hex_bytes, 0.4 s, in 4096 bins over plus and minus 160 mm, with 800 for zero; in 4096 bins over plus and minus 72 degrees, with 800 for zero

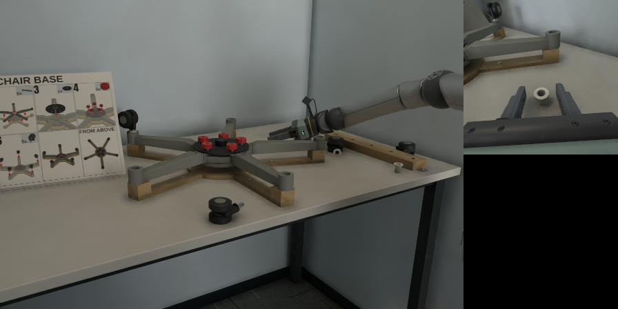R 140 398 1464, -93 33 16, 17 0 99, 49. Camera 427, 0 30 95, 100 -1 0

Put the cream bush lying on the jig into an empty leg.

7FC7FF803800800800DF8
